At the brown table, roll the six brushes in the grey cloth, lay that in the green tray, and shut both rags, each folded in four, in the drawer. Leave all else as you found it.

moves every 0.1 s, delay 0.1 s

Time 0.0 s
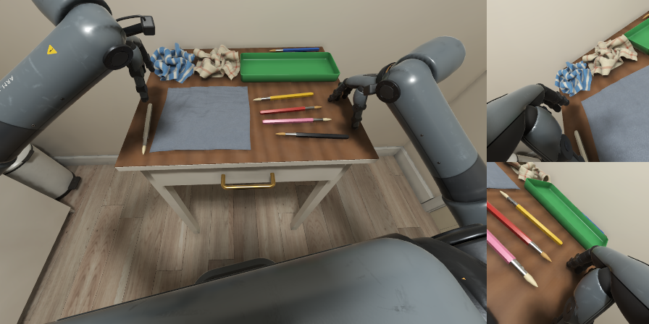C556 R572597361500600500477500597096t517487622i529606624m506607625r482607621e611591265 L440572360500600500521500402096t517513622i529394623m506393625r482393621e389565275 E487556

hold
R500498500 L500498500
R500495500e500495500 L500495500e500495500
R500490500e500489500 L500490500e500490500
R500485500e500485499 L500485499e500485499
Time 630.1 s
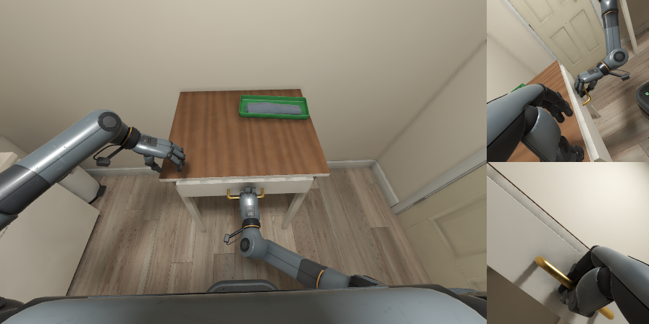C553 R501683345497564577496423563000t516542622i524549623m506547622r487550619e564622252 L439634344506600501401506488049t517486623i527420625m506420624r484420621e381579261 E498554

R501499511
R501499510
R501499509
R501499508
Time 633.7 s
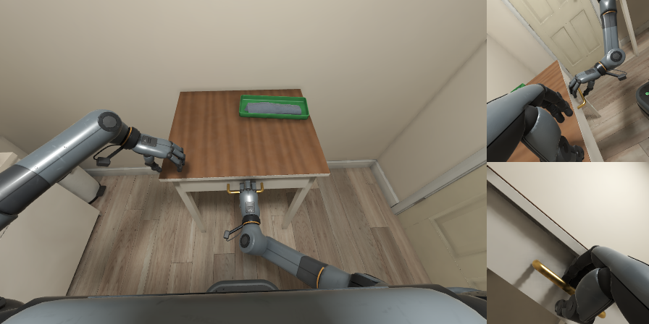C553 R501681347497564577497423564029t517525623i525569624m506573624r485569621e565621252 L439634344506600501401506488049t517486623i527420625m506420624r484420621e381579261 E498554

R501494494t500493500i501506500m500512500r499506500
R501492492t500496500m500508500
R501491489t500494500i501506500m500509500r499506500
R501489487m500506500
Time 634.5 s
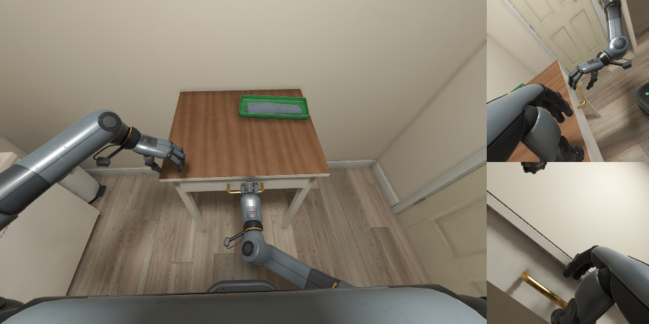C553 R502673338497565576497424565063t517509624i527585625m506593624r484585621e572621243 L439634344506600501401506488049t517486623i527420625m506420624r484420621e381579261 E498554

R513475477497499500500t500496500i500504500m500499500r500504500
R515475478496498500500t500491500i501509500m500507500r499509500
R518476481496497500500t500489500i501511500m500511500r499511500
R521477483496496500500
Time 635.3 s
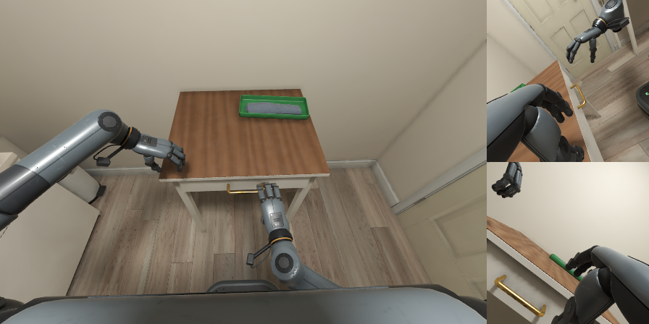C553 R517652320490575566490433574090t516493624i528600625m506600624r483600621e595609223 L439634344506600501401506488049t517486623i527420625m506420624r484420621e381579261 E498554

R522479486496497500500
R519482488496497499500
R513487491
R508492495499499500500
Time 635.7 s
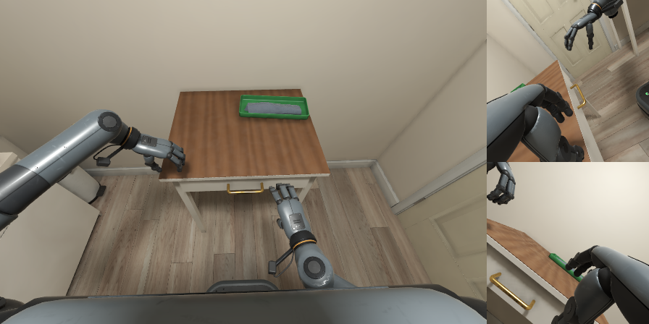C553 R526643314487579560486439578090t516493624i528600625m506600624r483600621e607597217 L439634344506600501401506488049t517486623i527420625m506420624r484420621e381579261 E498554

R503496498
hold
hold
hold
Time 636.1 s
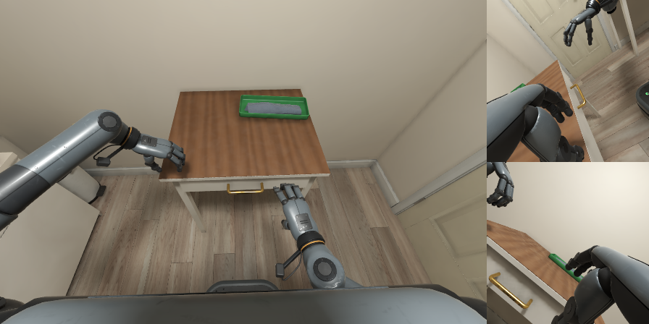C553 R528641312487579559485439578090t516493624i528600625m506600624r483600621e609593216 L439634344506600501401506488049t517486623i527420625m506420624r484420621e381579261 E498554

hold
hold
hold
hold
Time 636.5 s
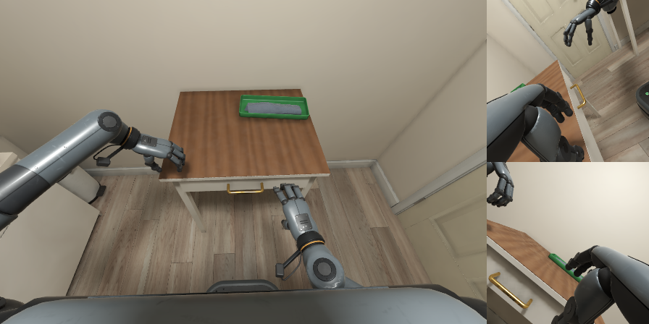C553 R528641312487579559485439578090t516493624i528600625m506600624r483600621e609594216 L439634344506600501401506488049t517486623i527420625m506420624r484420621e381579261 E498554

hold
hold
hold
hold
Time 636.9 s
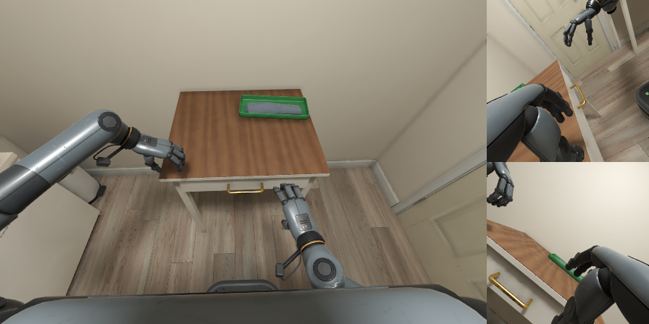C553 R528641312487579559485439578090t516493624i528600625m506600624r483600621e609594216 L439634344506600501401506488049t517486623i527420625m506420624r484420621e381579261 E498554

done
